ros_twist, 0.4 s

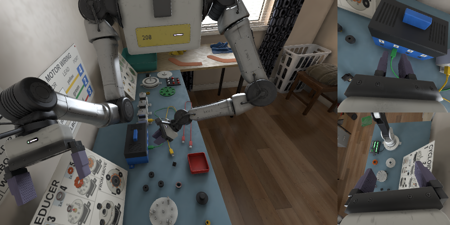R 592 -252 1187, 70 28 -66, 30 -95 -9, 94. L 237 -76 859, 14 -79 -60, -98 -18 0, 28. Base. Camera 758 -35 1480, -75 4 -66, 10 99 -5

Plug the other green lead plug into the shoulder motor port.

right_twist: {linear: {x: 0.000, y: 0.000, z: 0.000}, angular: {x: 0.00, y: 0.00, z: 0.00}}
right_gripper: {position: 0.094}
left_twist: {linear: {x: -0.051, y: 0.039, z: 0.005}, angular: {x: 0.00, y: 0.00, z: 0.69}}
left_gripper: {position: 0.028}
cmd_vel: {linear: {x: 0.000, y: 0.000}, angular: {z: 0.000}}
